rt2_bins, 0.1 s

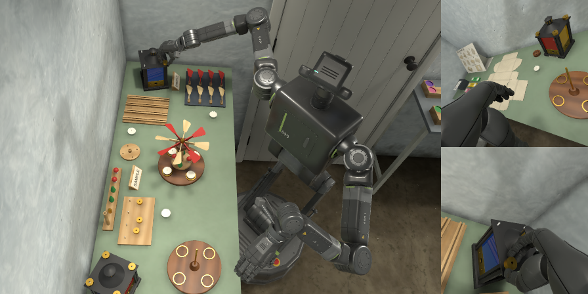R 70 -778 177, 4 -11 -99, 40 -91 11, 18, tips 16 31 124, 24 65 126, 6 63 125, -10 40 66, -21 39 60. L 482 203 287, 0 0 -100, -100 0 0, 96, tips 15 12 123, 21 -106 124, 4 -106 125, -13 -107 122, -28 -104 102. Base. Camera 939 374 1521, -45 -37 -81, -74 67 10

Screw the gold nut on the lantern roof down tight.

0 128 128 128 128 128 99 254 128 130 127 128 126 128 128 127 128 128 128 128 128 128 128 128 128 128 128 128 128 0 128 128 128 128 128 128 128 128 128 128 128 128 128 128 128 128 128 128
